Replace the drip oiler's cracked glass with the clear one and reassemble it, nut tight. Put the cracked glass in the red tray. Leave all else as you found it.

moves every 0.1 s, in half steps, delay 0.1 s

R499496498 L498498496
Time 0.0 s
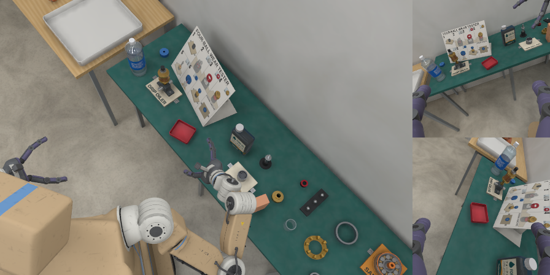C566 R503806364457557570557457570126t500426646i500574647e524778264 L382775348570546555549526417126t500575646i500426647e289769295

B501501499
B505502496
B509505492
B514507488
B518509483
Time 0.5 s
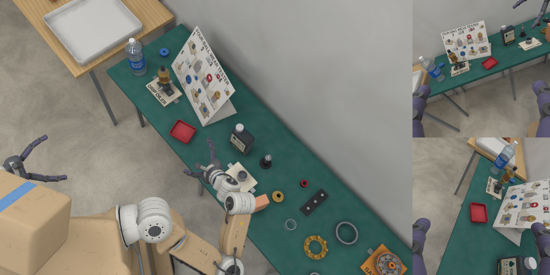C566 R502806365459557571558457569126t500426646i500574647e521778265 L382775352571546553547526416126t500575646i500426647e286769301

R497498499 B523511479
B527514476
B530516473
B534517469
B538519466
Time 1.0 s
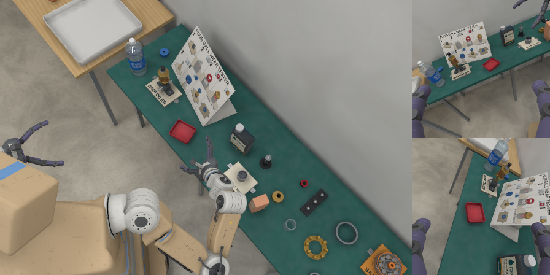C566 R500806368466557575565457563126t500426646i500574647e509778267 L378775367576546546538526411126t500575646i500426647e279769325

B542521463
B545522460
B548523458
B550524456
B550524455
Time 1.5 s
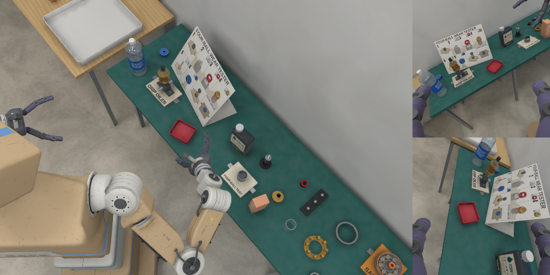C566 R497806375478557579574457552126t500426646i500574647e490778273 L377775392582546534524526406126t500575646i500426647e272769367

B551524454
B552525454
B554526452
B554526452
B554526452
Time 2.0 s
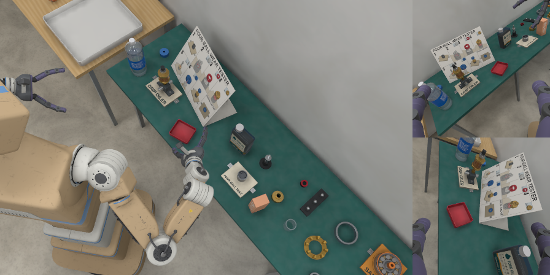C566 R494806382493557582582457538126t500426646i500574647e470778283 L380775421587546519507526404126t500575646i500426647e272769415

B554525453
B552524454
B550524455
B548524457
B548523458
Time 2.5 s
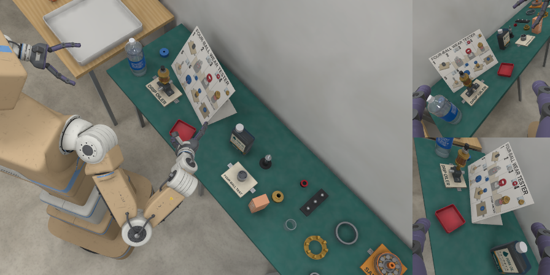C566 R494806389506557582587457524126t500426646i500574647e455778294 L387775446589546504491526404126t500575646i500426647e278768453

B544521461
B541520463
B538519466
B534517469
B531515472
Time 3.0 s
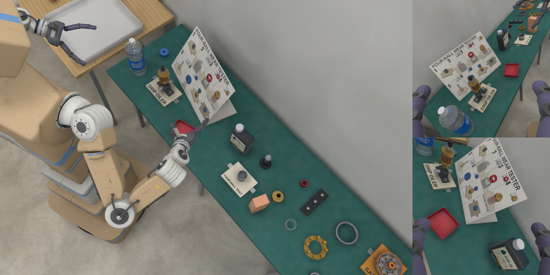C566 R494806396518557580590457511126t500426646i500574647e439778309 L397775469589546491477526406126t500575646i500426647e293768496

B527513476
B522512480
B518510484
L497496497 B514507488
B509504492
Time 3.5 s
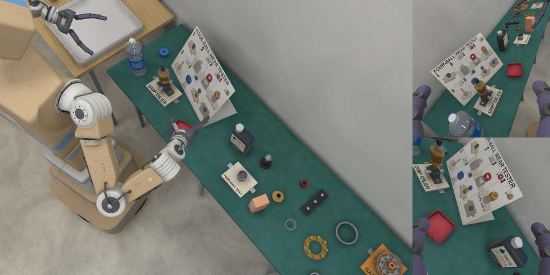C566 R494806400524557578590457504126t500426646i500574647e434778317 L403775479588546484470526408126t500575646i500426647e301768514

B505502496
hold
hold
hold
hold
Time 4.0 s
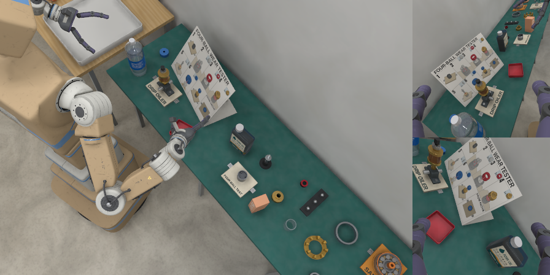C566 R495806400524557578590457503126t500426646i500574647e434778318 L404775480587546484469526408126t500575646i500426647e302768515

R497498503t500501500i500499500 Lt500499500i500501500
R498502510500504500500t500512500i500488500 L503504501498500501500t500488500i500512500
R498510520498508501500 L510512502495498504500t500488500i500512500
R499520539496512500500t500510499i500490499 L518520506492496508500t500490500i500511500
R500526556494518500500t500507499i500490499 L525528509490496508500t500493500i500511500
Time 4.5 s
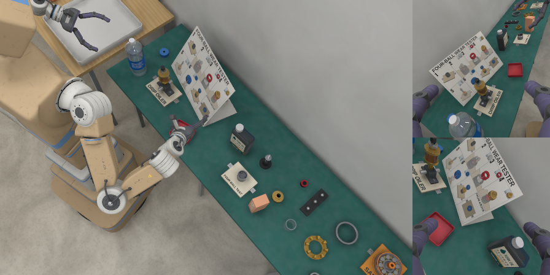C566 R495809405529559576590457499107t500438646i500561647e434782321 L407778481586548483470522407107t500562646i500439647e305770515

R498532568495524504500t500506500i500489500 L532536510489496509500t500494500i500511500
R497536577496528506500t500505500i500488500 L539542510488494512500t500495500i500511500
R496534584494530507500t500506500i500488500 L545550509488492512500t500494500i500511500
R497532590496532510500t500507500i500488500 L548554510488492512500t500493500i500511500
R495528591497534514500t500508500i500488500 L548556510489494511500t500492500i500511500
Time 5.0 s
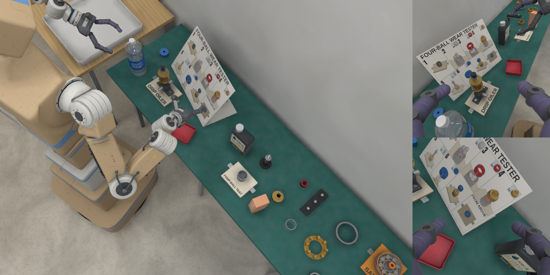C566 R496819427543564564590463477079t500448646i500544647e437796340 L419791484582555482473507404080t500552647i500455647e314775511

R489524593498534516500t500508500i500488500e482552622 L548556510490494508500t500492500i500512500
R484514596503536523500t500508500i500489500e478542628 L549558508492494508500t500492500i500512500
R480504593506538530500t500508500i500495500e490524617 L546556507495496504500t500492500i500512500
R482498586508542540500t500509500i500495500e486512632 L545556503t500493500i500506500
R481494579509544548500t500512500i500497500e480498645 L545554503t500489500i500504500
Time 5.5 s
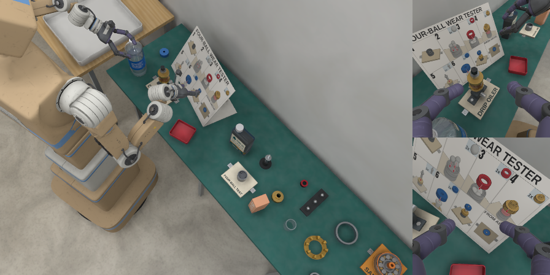C566 R492824452544575550583488445053t500461646i500531647e432805375 L433808486579559480476499403051t500539647i500472647e324780504

R484492570508546551500t500503500i500493499 L542550502502500499500t500488500
R486490560504546552500t500513497i500477493 L537544500501502497500t500496499i500508498
R489490546501544549500t500505499i500494499 L532538500t500488496i500522493
R489490537499540544500t500502501i500507502 L528532499501500497500t500497500i500499500
R495492524495532530500 L519522499
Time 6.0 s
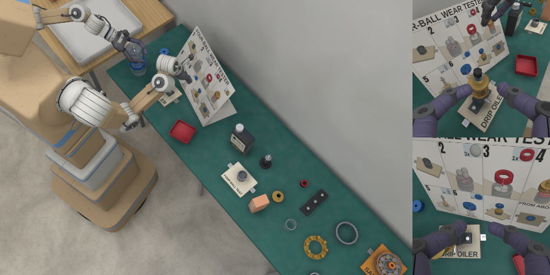C566 R488823468523589538550523417032t500472645i500521645e432799404 L443821487579558479475500403023t500524644i500485644e332781499

R496492512495522519500 L513514499499500498500
R497494503498510510500 L506506500
hold
hold
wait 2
R497496499 L497496497
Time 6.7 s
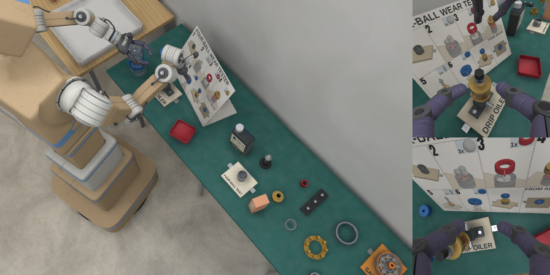C566 R488822470518592534540525412041t500471646i500528647e435797407 L445823487579557479475500403037t500527646i500474647e334782498

L497494497
hold
hold
hold
L506506498
L516520498
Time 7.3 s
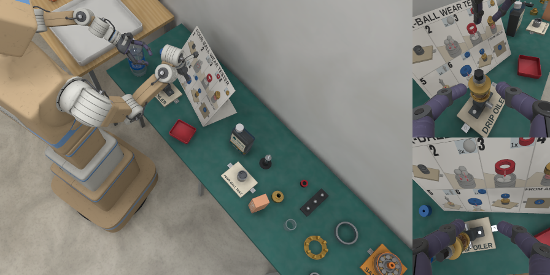C566 R488822470518592534540525412041t500471646i500528647e435797407 L446824487579557479475500403037t500527646i500474647e334782497

L532534493
R498496496 L543544493
L544540490
L536528492
L527520491
